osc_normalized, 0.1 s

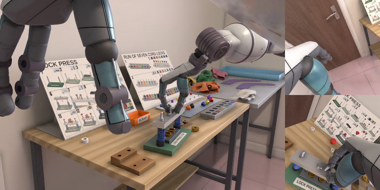R 711 -202 124, 0 -1 -100, 100 0 0, 10, tips 21 42 154, 34 71 154, 9 74 155. L 598 428 306, 0 0 -100, -100 0 0, 119, tips 22 14 152, 30 -130 154, 6 -130 154. Base. Camera 396 625 387, 45 -86 -24, -88 -47 2

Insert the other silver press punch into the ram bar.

[0.003, -0.006, 0.047, 0.000, 0.000, 0.000, 0.73, 0.000, 0.000, 0.000, 0.000, 0.007, 0.000, 0.000, 0.000, 0.000, 0.000, 0.000, 0.000, 0.000, 0.000, 0.000, -1.00, 0.000, 0.000, 0.000, 0.000, 0.000, 0.000, 0.000, 0.000, 0.000, 0.000, 0.000, 0.000]
